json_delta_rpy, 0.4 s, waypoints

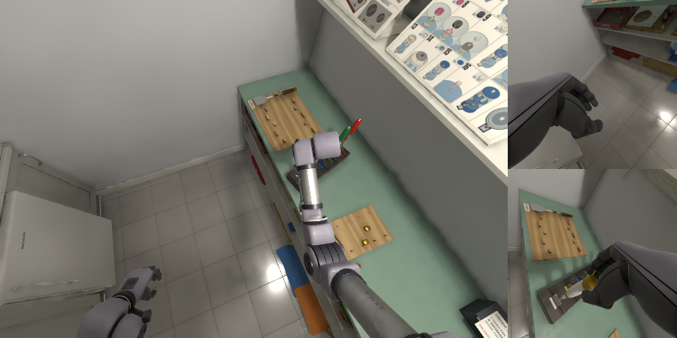R 599 -292 322, -1 -1 -100, 85 -53 0, 31, tips 15 24 124, 23 70 125, 5 69 125, -11 40 66, -27 38 59. L 195 337 214, -21 -1 -98, -98 4 21, 26, tips 15 -26 124, 22 -68 126, 5 -68 126, -11 -40 66, -27 -38 59. Base. Camera 221 -7 993, 44 -5 -90, -11 -99 0

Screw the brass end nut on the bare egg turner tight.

{"right": {"position": {"x": 0.4, "y": -0.3, "z": 0.5}, "rotation": {"roll": 0.3, "pitch": -0.3, "yaw": 50.7}, "thumb": {"thumb_x": 0.1, "thumb_y": 0.6, "thumb_z": 0.0}, "index": {"index_x": 0.4, "index_y": 0.0, "index_z": 0.0}, "middle": {"middle_x": 0.0, "middle_y": 0.1, "middle_z": 0.0}, "ring": {"ring_x": -0.2, "ring_y": -0.4, "ring_z": -0.4}, "little": {"little_x": -0.2, "little_y": 0.1, "little_z": -0.4}}, "left": {"position": {"x": 0.1, "y": -0.4, "z": -0.1}, "rotation": {"roll": 0.1, "pitch": 0.0, "yaw": 0.0}, "thumb": {"thumb_x": 0.0, "thumb_y": 0.1, "thumb_z": 0.0}, "index": {"index_x": 0.2, "index_y": 0.0, "index_z": 0.0}, "middle": {"middle_x": 0.0, "middle_y": -0.1, "middle_z": 0.0}, "ring": {"ring_x": -0.2, "ring_y": 0.0, "ring_z": -0.5}, "little": {"little_x": -0.3, "little_y": -0.1, "little_z": -0.6}}, "base": {"forward": -0.2, "left": -0.2, "turn_left": 0.0}}
